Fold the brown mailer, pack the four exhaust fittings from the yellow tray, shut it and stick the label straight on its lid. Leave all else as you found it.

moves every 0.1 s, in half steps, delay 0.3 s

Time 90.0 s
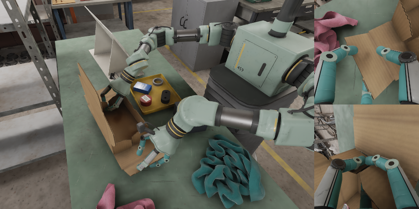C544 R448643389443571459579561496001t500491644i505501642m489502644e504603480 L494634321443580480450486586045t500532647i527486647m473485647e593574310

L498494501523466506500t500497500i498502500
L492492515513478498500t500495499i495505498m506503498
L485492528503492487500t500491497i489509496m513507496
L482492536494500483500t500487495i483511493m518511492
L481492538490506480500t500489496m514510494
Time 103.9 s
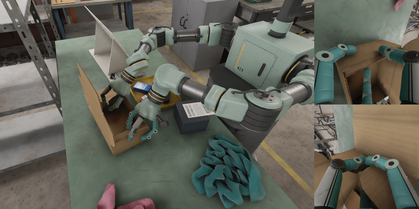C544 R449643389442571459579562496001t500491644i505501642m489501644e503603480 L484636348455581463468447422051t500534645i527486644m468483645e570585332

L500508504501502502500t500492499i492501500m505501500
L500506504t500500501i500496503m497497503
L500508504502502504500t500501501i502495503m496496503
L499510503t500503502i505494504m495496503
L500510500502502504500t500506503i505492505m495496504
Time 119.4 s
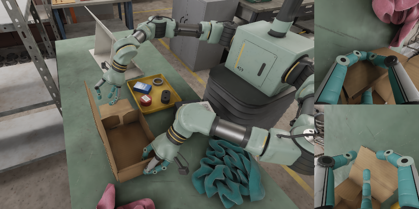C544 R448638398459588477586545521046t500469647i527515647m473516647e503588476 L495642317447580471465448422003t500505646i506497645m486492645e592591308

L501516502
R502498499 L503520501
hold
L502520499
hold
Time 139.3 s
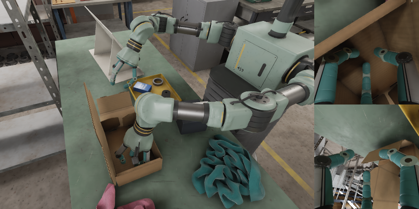C544 R461621403456578456559488420058t500463646i532518646m468519646e505593495 L481644328471595486414468460034t500526647i520486646m479487646e568588334

R510546479488500495500t500497501i504502501m496502501 Li513485505m474481505
R514538469492498497500i503502501m497502501 Li514485505
R514534464493496499500
R514532464496494500500 Lm474481504
R515520459501488506500 Li514485504m473481504
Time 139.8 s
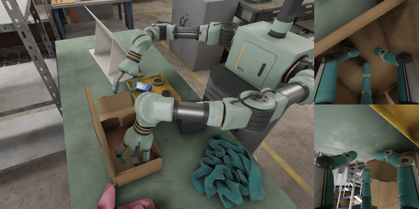C544 R462634402460574446557474422047t500468646i527515646m473516646e507605499 L481644328471595486414468460034t500526647i521486646m479487646e568588334

R517504454510480515500 Li515485504
R515496459512480516500
R509492473
Li515486504m473481504
hold
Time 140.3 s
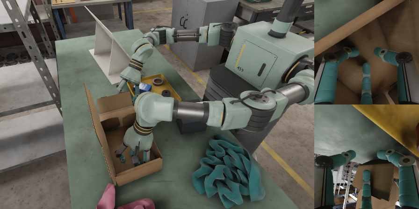C544 R465638395461573444564477426051t500467646i529517646m471517646e506608495 L481644328471595486414468460035t500526647i521486646m478487646e568588334

Li516486504
hold
R501500497
L504538504
hold
R500502496
Li516486504m473482504
hold
R501500497m499501500
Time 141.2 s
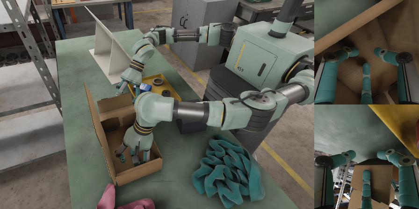C544 R465637393461573444567481428051t500467646i529517646m471516646e505607492 L481644328471595486414468460036t500526647i522486646m477487646e568588334

Rm499502501 Li516487504m474482504
hold
R501498497t500497500i503502500m497503501
R502492490500502500500
R504484480t500496500i503502500m497503500 Lm475483504
R505478471503504501500t500496500i503502500m496503499
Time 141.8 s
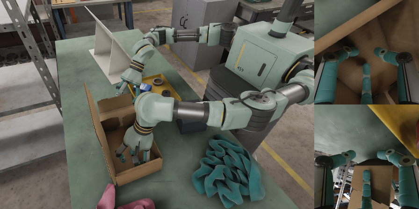C544 R465637393461573444567481428053t500466646i529517646m470518647e505607492 L481644329471595487414468460037t500526647i523487647m476486647e568588334

R509474464505502502500m496503499 Lm476483504
R513472458512494510500
R518470451519482520500t500502500i499500500m499500500
R521474447528470529500t500504499i495497499m505497499 Lm477484504
R525476447532464533500t500509498i488493497m513494497 Lm478484505
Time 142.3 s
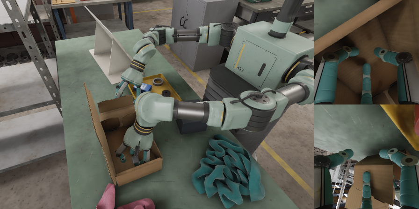C544 R466634389460574446566482427062t500461646i533519646m466520646e504605488 L481644329471595487414468460037t500526647i523487647m476486647e568588334

R527482451535460534500t500515496i480488493m521490494
R528486453537460533500t500517495i479488491m522490492 Lm479484505
R527490455538460532500t500496502i507504503m494507504e502450445
R525492456538460532500i515510506m485512507e505444442 Li514486505m479485505
R526494458539460530500t500488504i519512507m479516508e507446438 Lm479485505
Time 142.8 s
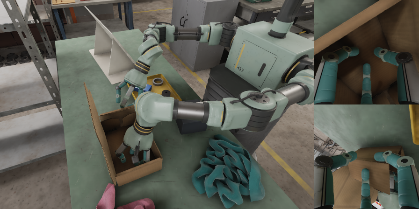C544 R471629378455575452582514445025t500476643i517509641m483507641e503595475 L481644329471595487414468460037t500526647i523487647m476486647e568588334

R524498459541462529500i507505502m484513504 Li514486504m480485505
R524500459543464528500i501501500m490511502 Li514486504
R522500463543466528500i498499499
R515500472533474522500m499504500 Lm481485505
Rm502502500
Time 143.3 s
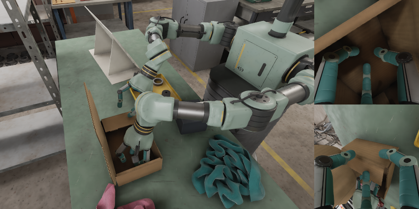C544 R476627370451578460587543477059t500465646i531519647m464521648e504584463 L481644329471595487414468460037t500526647i523487647m476486647e568588334

R503500492m504500500 Li513486504
Rm505499500 Lm482485505
Ri496500500m506498500
Rm507497499 Lm482486504
R498500496500502500500t500497500i498501500m504498499 Lm483486504
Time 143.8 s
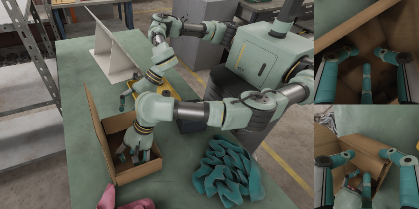C544 R478627367448578466584554494061t500465646i533518647m463523648e506580457 L481644329471595487414468460037t500526647i523487647m476486647e568588334

R493500495499504498500 Li512485503
R489498492497506499500t500495500i500503499m499500499
R487498491497508499500i500503499m498500499
R484498490497508499500t500495500i502504499m495502499 Lm484486504
R484498490499508498500m495502499
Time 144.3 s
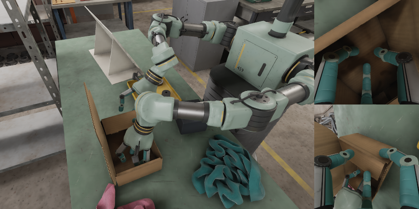C544 R478627367448578466584553493060t500463647i534518647m468520647e506580457 L481644329471595487414468460037t500526647i523487647m476486647e568588334

R485498492498510496500t500495500i503504500m493504500 Li511485503
R487498491496510497500m494504500
R487500491497510499500t500495500i504504500m493505500 Lm485487505
R488502490499508498500i503503500m494504500 Li510485503
R492512493504510498500t500499500i501502500m496502500
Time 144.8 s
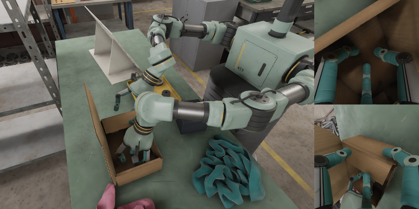C544 R474627365447579468585552486075t500456646i539524646m461523646e507580454 L481644329471595487414468460037t500526647i524487647m476486647e568588334

R498530496513512498500i500501500m499501501 Lm485487505
R504542500518514500500t500503500i501500500m504498501 Lm486487505
R504542500518510500500i500499500 Li509485504
R504532503513506500500t500505500m505498500
R502526504509504500500m505498500 Lm486488505
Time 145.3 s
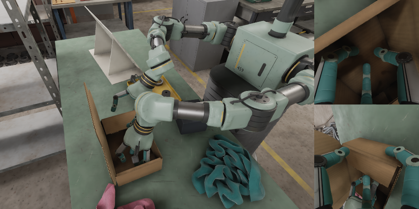C544 R473630365445580476584552482082t500454647i543526646m456525646e508580449 L481644329471595487414468460037t500526647i524487647m476486647e568588334

R502522504i495497500 Lm487488505
R502520504504500500500t500506499i491494499m510495499 Li508485504
R501516502t500508499i489494499m511495498
R501514502i493496500m509496499 Li508485503
R501512502t500507499i496498500m509497499 Lm488488505
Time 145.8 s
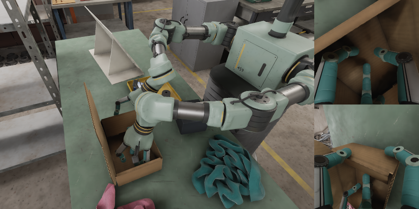C544 R474635366445581482583553482075t500457647i541524646m460522647e509581446 L481644329471595487414468460037t500526647i524487647m476486647e568588334

R500512504t500506499i496498500m509496499 Li508485503
R499510503500500500500t500506499i496498499m509496498
R499510503t500509499i493496499m511495498 Li507485503
R499508503497500499500t500506499i497498499m506497499 Lm488489504
R499508503t500506499i497498499m505498499 Lm489489504
